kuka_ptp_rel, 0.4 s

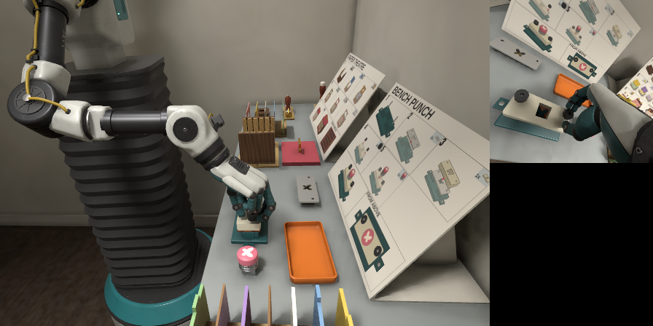R joints -5 43 92 30 -51 21, 425 -495 73, -1 0 -100, 97 -26 -1, 25, tips 15 27 124, 24 67 125, 6 68 125, -10 41 61, -22 39 55. Torso joints 451. Base. Camera 439 -999 460, -3 88 -47, 100 0 -7

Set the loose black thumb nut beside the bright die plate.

PTP_REL {A1 9.64, A2 -13.82, A3 -5.60, A4 -30.85, A5 -21.55, A6 37.92}
GRIP(26.0)
SET_index({index_x 0.0, index_y 1.2, index_z 1.1})
SET_ring({ring_x 0.1, ring_y -0.6, ring_z 3.0})
SET_little({little_x -0.1, little_y 0.0, little_z 2.2})
